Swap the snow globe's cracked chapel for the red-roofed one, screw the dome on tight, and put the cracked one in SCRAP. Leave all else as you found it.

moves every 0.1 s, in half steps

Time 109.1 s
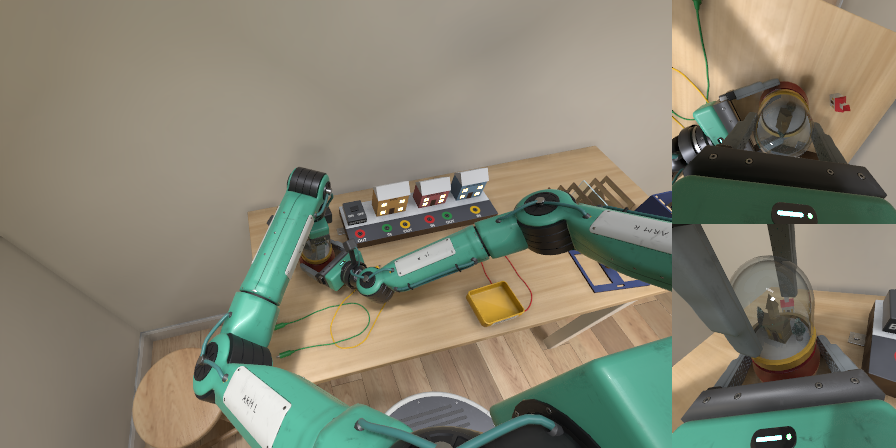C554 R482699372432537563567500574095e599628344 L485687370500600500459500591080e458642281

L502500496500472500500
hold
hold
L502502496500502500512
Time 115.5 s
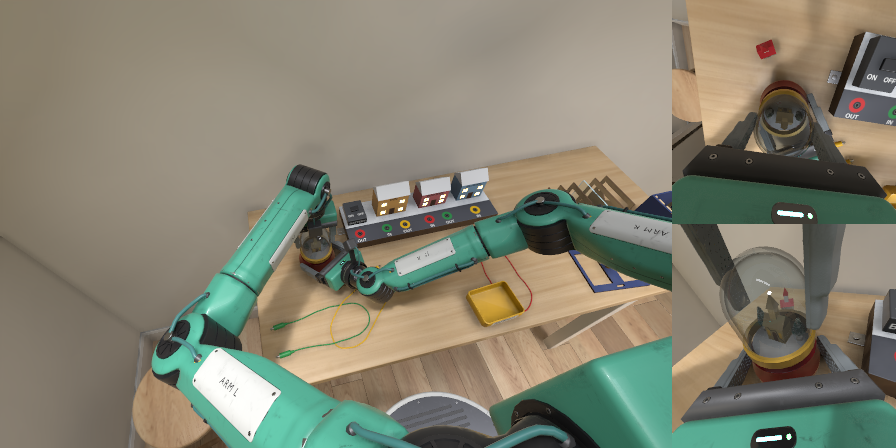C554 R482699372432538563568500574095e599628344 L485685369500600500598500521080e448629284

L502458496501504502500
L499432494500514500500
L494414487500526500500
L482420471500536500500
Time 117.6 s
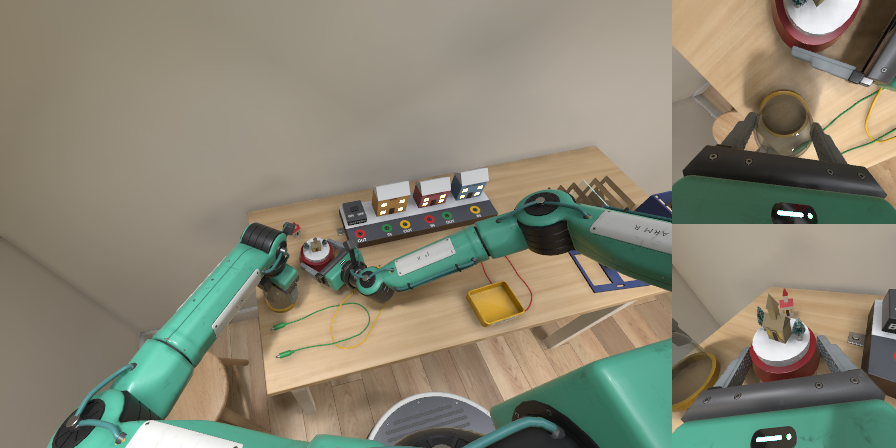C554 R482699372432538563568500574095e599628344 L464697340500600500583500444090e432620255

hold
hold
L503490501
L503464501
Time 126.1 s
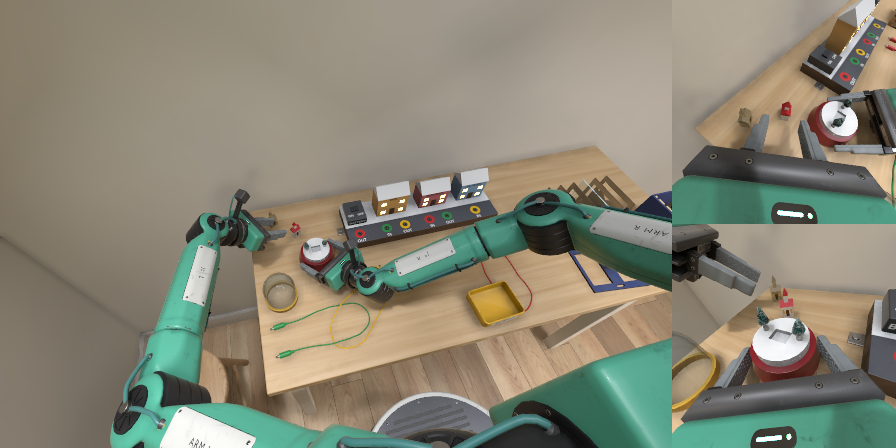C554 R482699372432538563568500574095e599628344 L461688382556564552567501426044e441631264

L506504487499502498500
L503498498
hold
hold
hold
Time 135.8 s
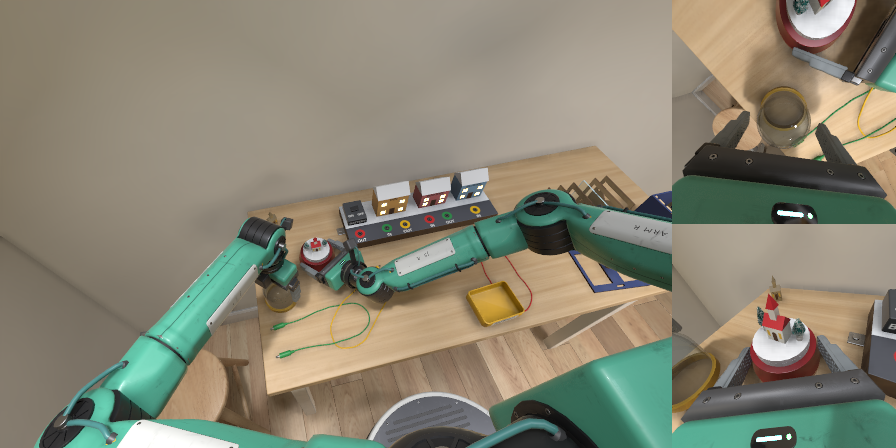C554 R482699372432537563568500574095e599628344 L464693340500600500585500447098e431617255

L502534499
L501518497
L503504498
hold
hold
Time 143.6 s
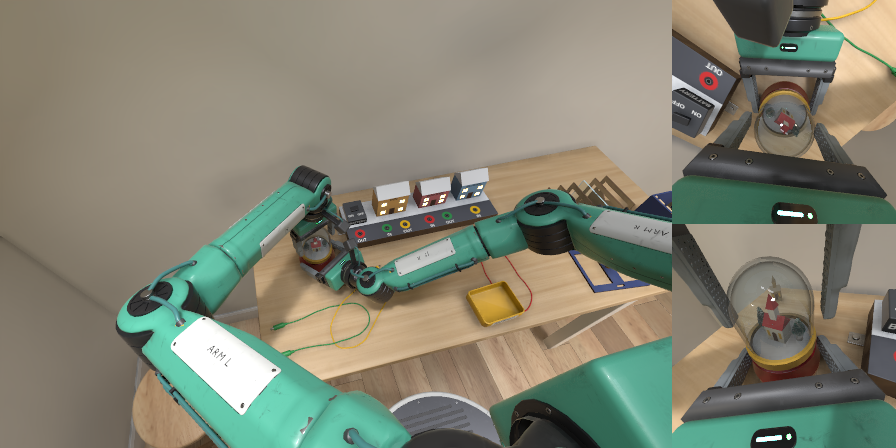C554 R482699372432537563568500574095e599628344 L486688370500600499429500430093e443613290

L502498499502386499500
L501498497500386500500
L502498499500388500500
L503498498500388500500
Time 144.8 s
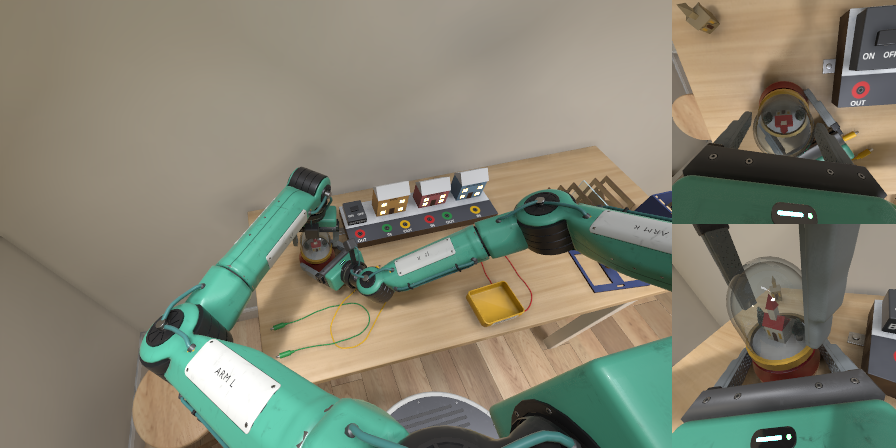C554 R482699372432537563568500574095e599628344 L486688370500600500600500508093e446624286

L503498498500386500500
L501498497500386500500
L502498499500390500500
L503500498500388500500
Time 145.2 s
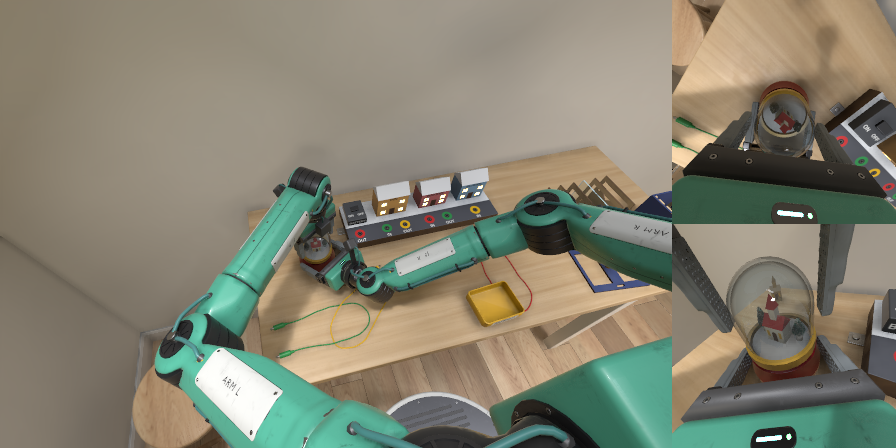C554 R482699372432537563568500574095e599628344 L486688370500600500562500578093e449630284

L503498498500388500500
L502498499500388500500
L502498499500388500500
L503498498500386500500
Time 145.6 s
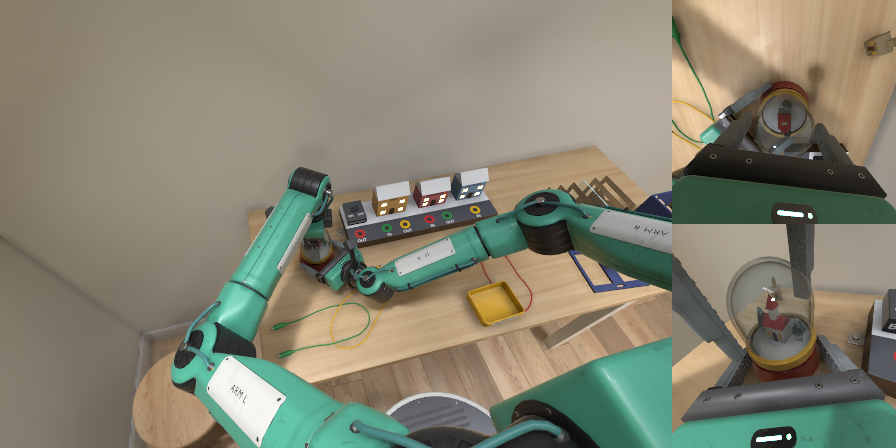C554 R482699372432537563568500574095e599628344 L486688370500600500485500599093e453636283

L501498497500388500500
L502498499500396500500e531534497
L503500498500434500500
L503500498500474500500
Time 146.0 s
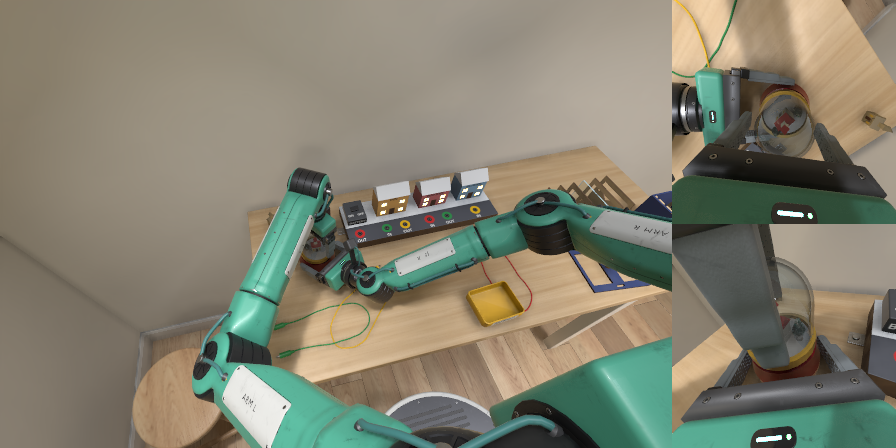C554 R482699372432537563568500574095e599628344 L486688370500600500426500567093e458642282

hold
hold
L502496499500500500479
hold
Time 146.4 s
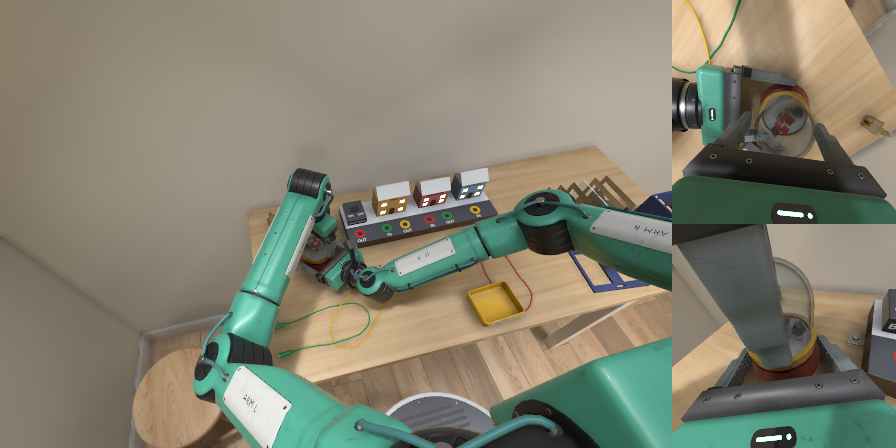C554 R482699372432537563568500574095e599628344 L486688370500600500424500566084e458642282

hold
hold
L503498498501510502500
L503498498501548502491
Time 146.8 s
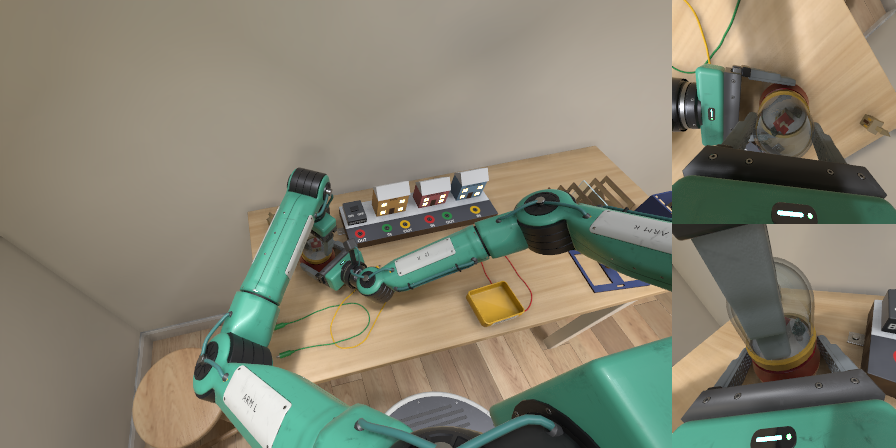C554 R482699372432537563568500573095e599628344 L486688370500600500426500567079e458642282

L503498498500588500500
L503498498500610500500
L503498498501614502500
L503498498501614502500
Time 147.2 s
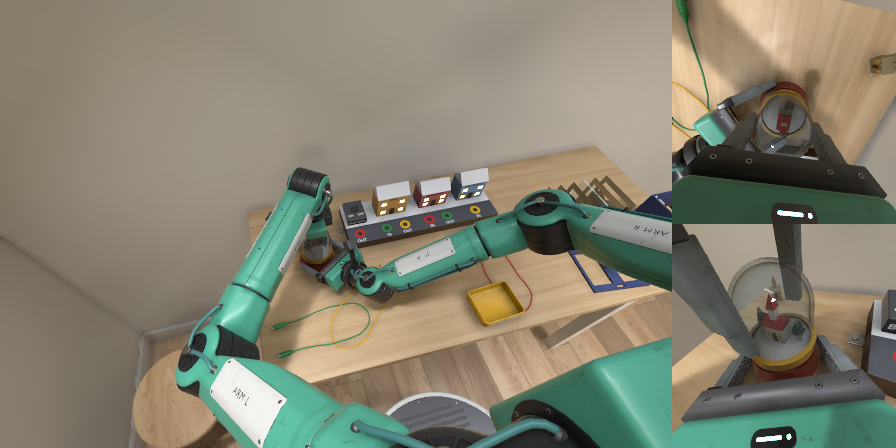C554 R482699372432537563568500574095e599628344 L486688370500600500488500599079e453636283

L504498500501614502500
L504498500501614502500
L504498500501616502500
L503498498500614500500
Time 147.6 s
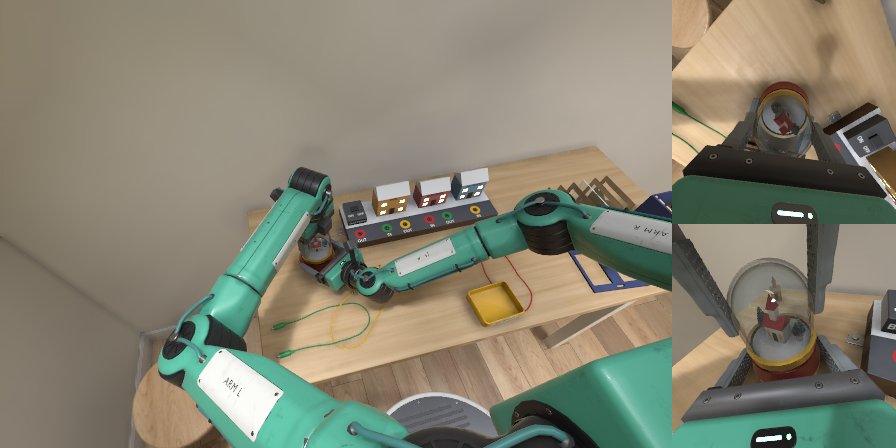C554 R482699372432537563568500573095e599629344 L486688370500600500565500576079e449630284

L503498498500616500500
L503496498500616500500
L503496498500614500500
L503496498500614500500
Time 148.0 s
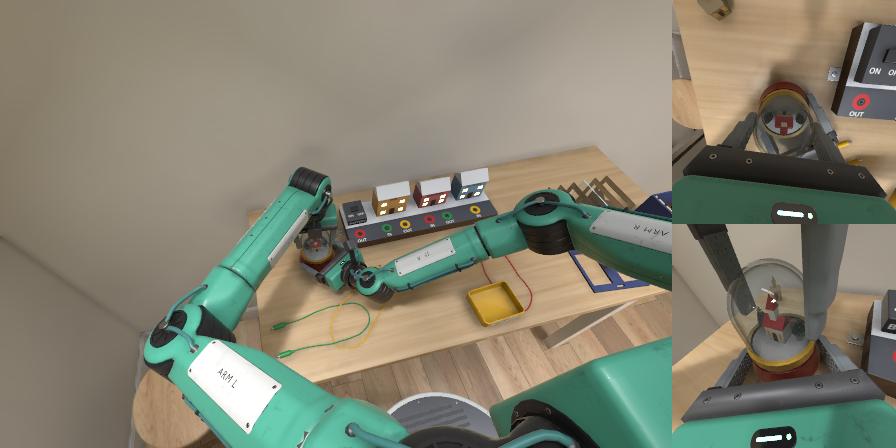C554 R482699372432537563568500573095e599628344 L486688370500600500600500503079e446625286

L503496498500616500500
L503496498500616500500
L503496498500614500500
L503496498500612500500
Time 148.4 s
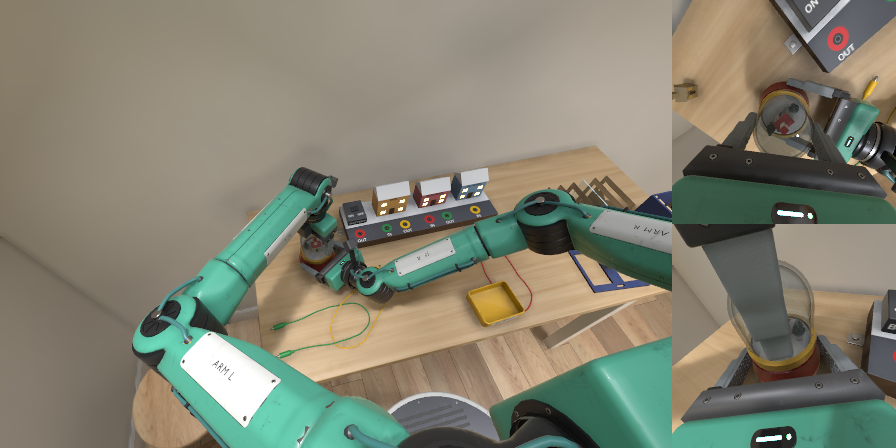C554 R482699372432537563568500573095e599628344 L486688370500600500569500428079e445620287

L503496498500616500500
L504496500500616500500
L503496501500614500500
L503496501500614500500
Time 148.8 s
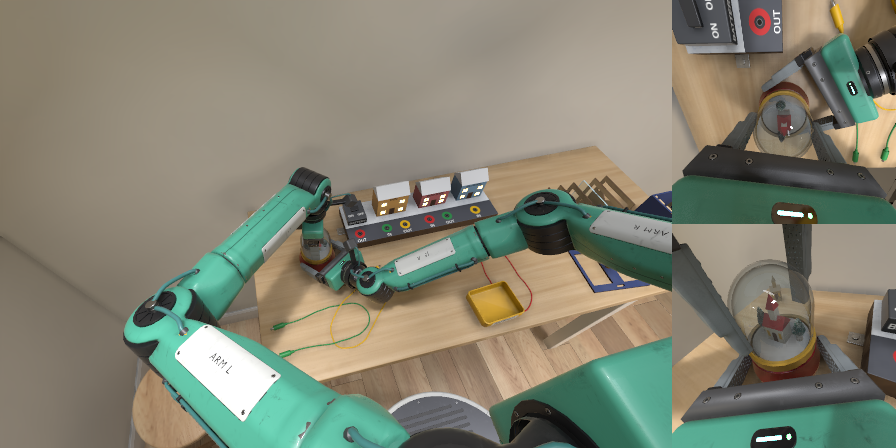C554 R482699372432538563568500573095e599628344 L486689370500600500492500400079e443616289

L503496501501614502500
L503496498501614502500
L503496498501606502500
L503496498500570500500
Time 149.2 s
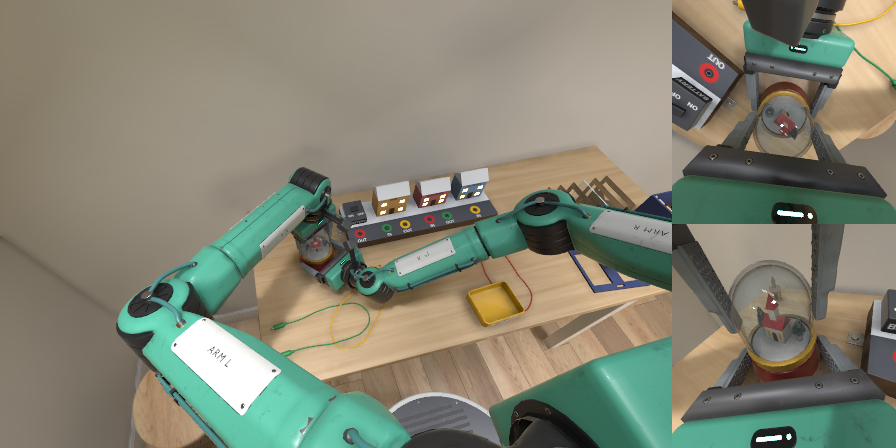C554 R482699372432537563568500573095e599629344 L486689370500600500423500436079e442612290

L503496501500528500500
hold
hold
L503494498501500502513
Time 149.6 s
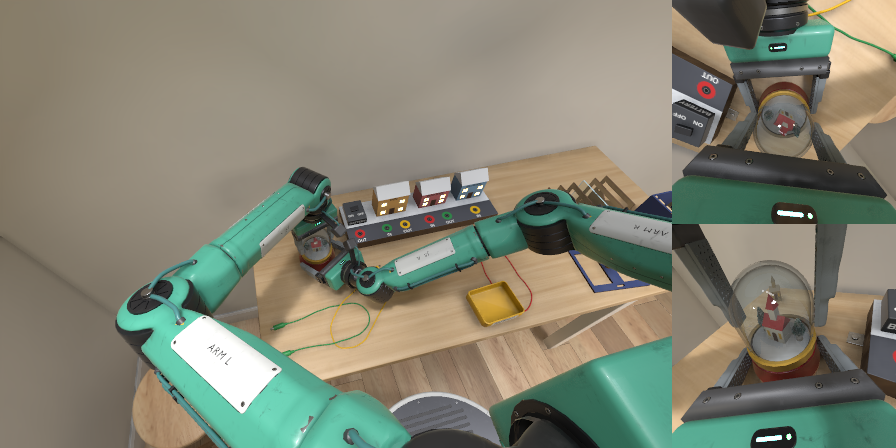C554 R482699372432538563568500573095e599628344 L486689370500600499416500446079e442612290

hold
hold
L502498499500498500500
L502500499500492500500
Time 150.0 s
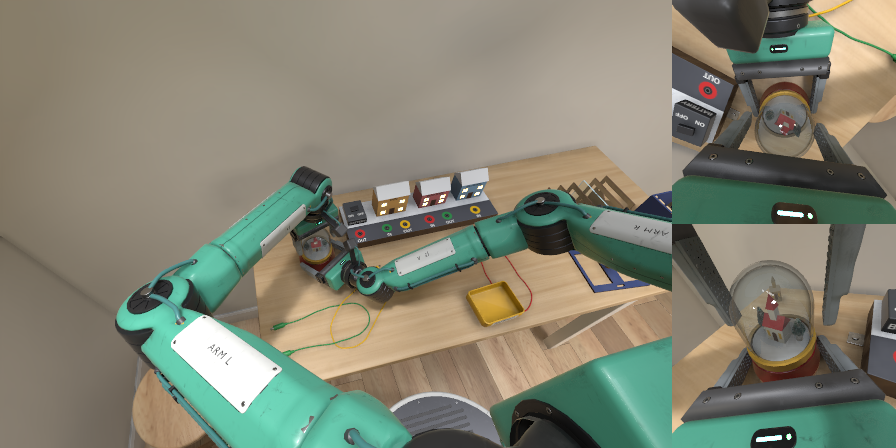C554 R482699372432537563568500573095e599629344 L486688370500600500416500446092e442612290

L502500499500454500500
L501498497500414500500
L501498497502392499500
L502498499502390499500
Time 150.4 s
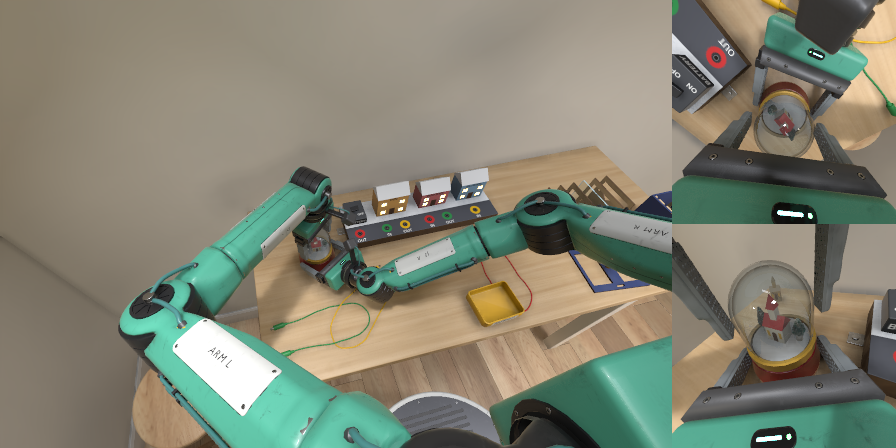C554 R482699372432537563568500573095e599628344 L486688370500600500453500411092e443614289

L503498498500388500500
L502496499500388500500
L502498496500388500500
L501498497502388499500
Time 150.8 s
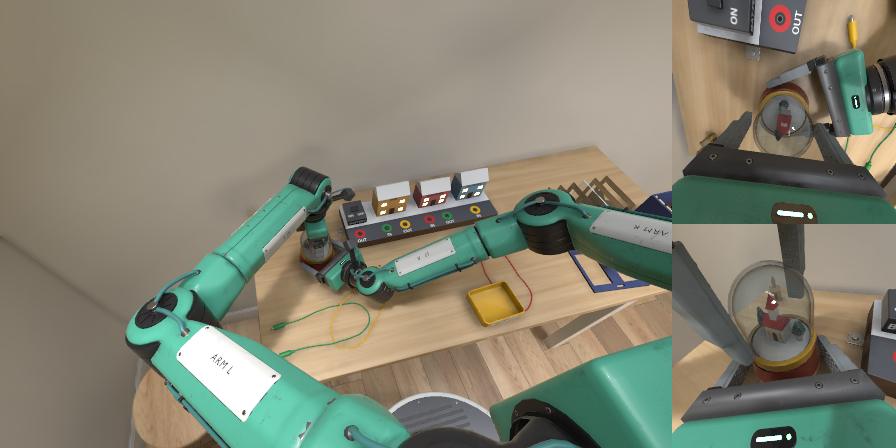C554 R482699372432537563568500573095e599628344 L486688370500600500532500405092e444617288

L502498499502388499500
L502498499500386500500
L503498498500388500500
L501498497500388500500
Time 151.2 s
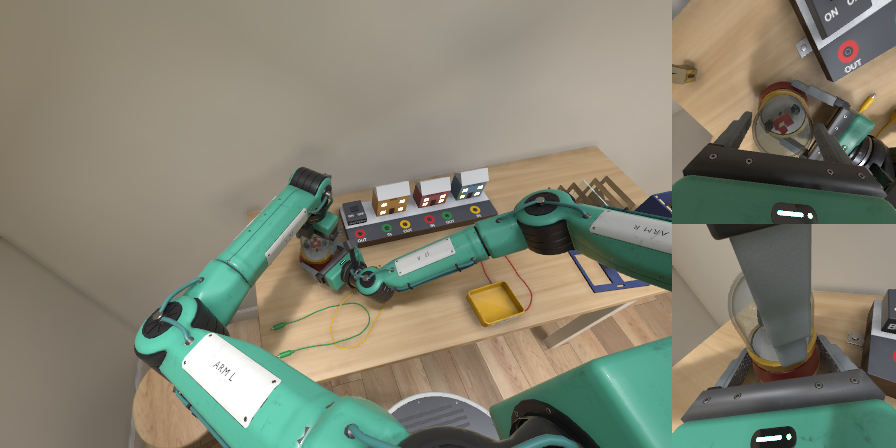C554 R482699372432537563568500573095e599628344 L486688370500600500591500459092e445622287

L502498499502388499500
L502498499502386499500
L503498498500388500500e517530497
L503498498500388500500
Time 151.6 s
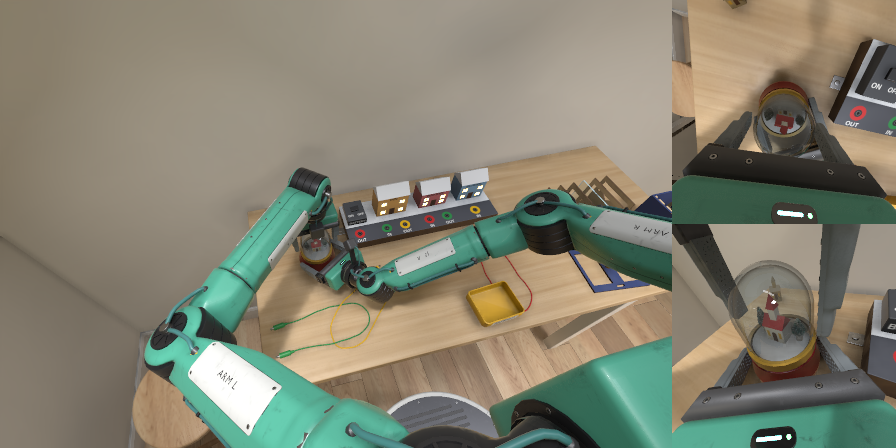C554 R482699372432537563568500573095e599629344 L486688370500600500592500538092e447627285

L502500496500390500500
L501498497500390500500
L502498499499388498500
L502498499500388500500
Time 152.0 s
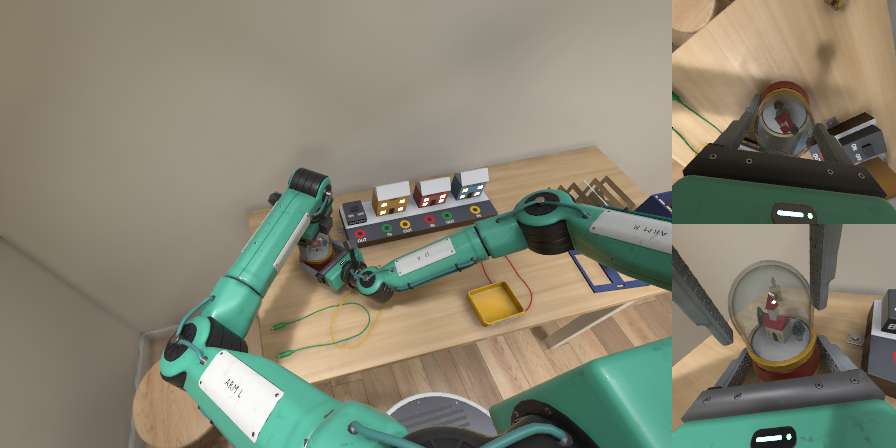C554 R482699372432537563568500573095e599629344 L486688370500600500537500593092e450632284

L502498496500388500500
L503498498500388500500
L502498499500388500500
L502500499500396500500
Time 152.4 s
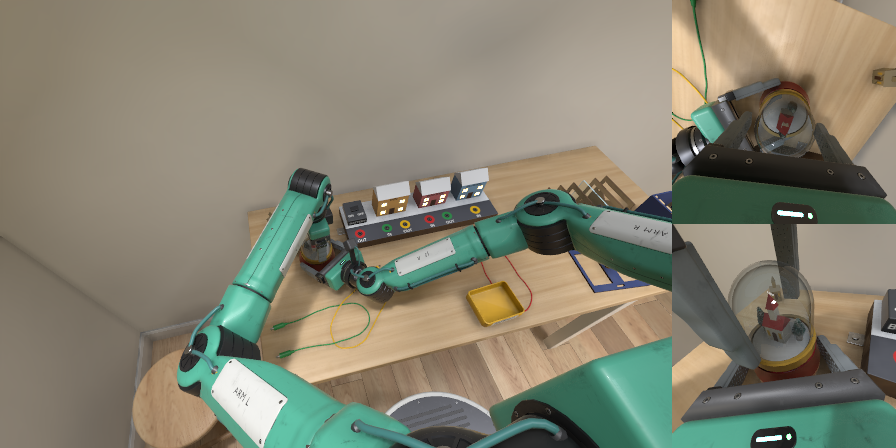C554 R482699372432537563568500573095e599629344 L486688370500600500457500590092e455638282

L503498498500434500500
L503498498500474500500
hold
L501498497
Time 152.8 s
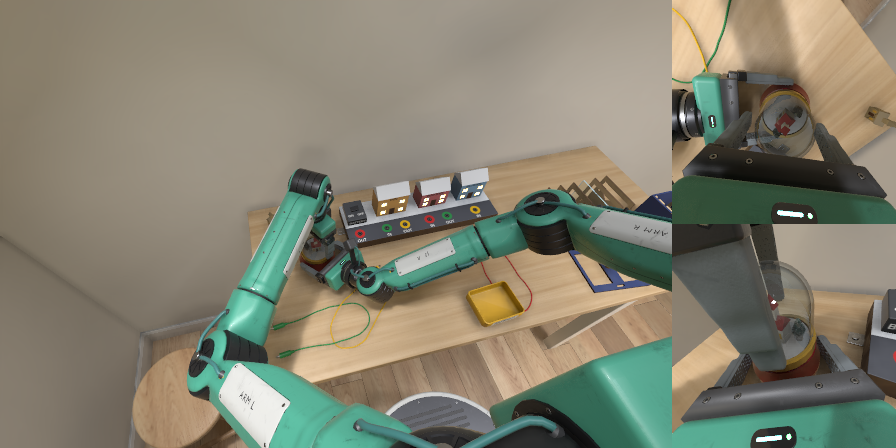C554 R482699372432537563568500573095e599629344 L486688370500600500432500573092e457641282

hold
hold
L502498499500502500480
hold
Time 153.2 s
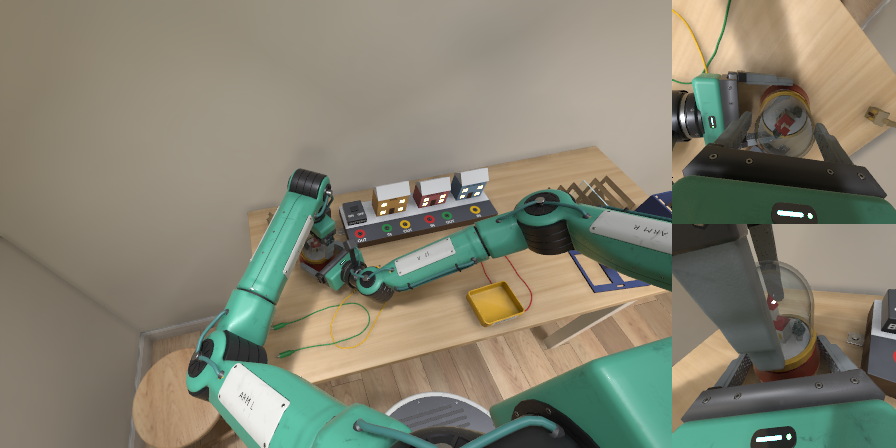C554 R482699372432537563568500573095e599629344 L486688370500600500432500574091e456640282

hold
hold
L505498497501524502500
L503498498501568502500
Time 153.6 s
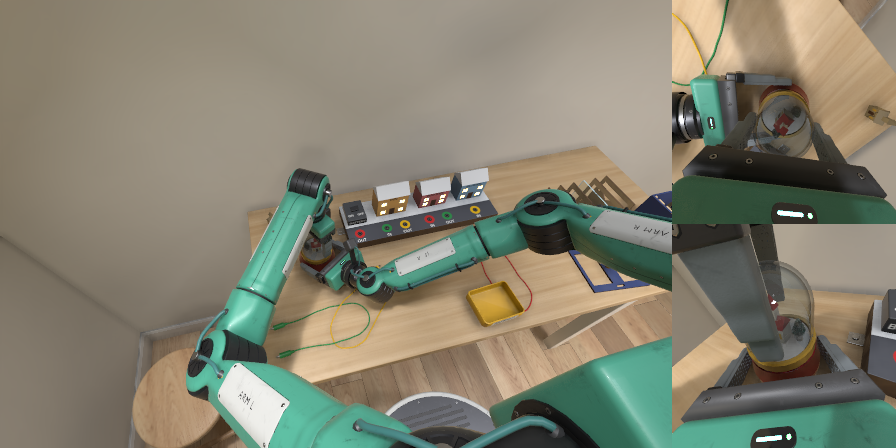C554 R482699372432537563568500573095e599629344 L486688370500600500437500577080e456640282

L503498498500602500490
L503498498498614501500
L504498500499616503500
L503498498501616502500
